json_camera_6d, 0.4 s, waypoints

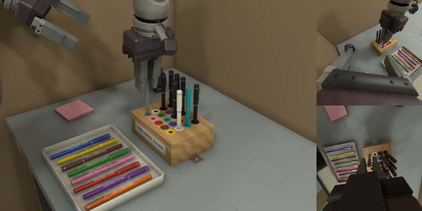R -26 -50 719, -8 78 62, 83 -30 48, 20. L -179 -169 739, 84 44 32, -9 68 -73, 94. Camera 1304, -2 -87 -50
{"right": {"position": [-0.026, -0.050, 0.719], "rotation": [-0.559, -0.545, 0.625, 0.825, -0.296, 0.480], "gripper": 0.020}, "left": {"position": [-0.179, -0.169, 0.739], "rotation": [0.540, -0.582, -0.608, -0.086, 0.680, -0.728], "gripper": 0.094}}

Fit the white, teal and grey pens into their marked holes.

{"right": {"position": [-0.027, -0.091, 0.695], "rotation": [-0.559, -0.545, 0.625, 0.825, -0.297, 0.480], "gripper": 0.020}, "left": {"position": [-0.179, -0.169, 0.738], "rotation": [0.539, -0.582, -0.609, -0.086, 0.681, -0.727], "gripper": 0.094}}
